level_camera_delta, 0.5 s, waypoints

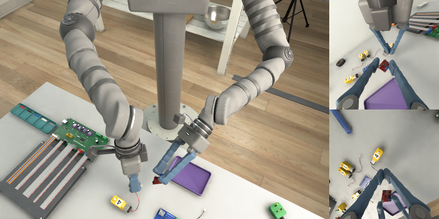R -95 675 237, 1 97 -26, -25 25 93, 0. L -15 651 264, -66 45 -61, -37 51 78, 31. Camera 724, -1 79 61, 100 1 0

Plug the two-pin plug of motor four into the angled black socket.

R507499499506532486500 L488503488492504494469
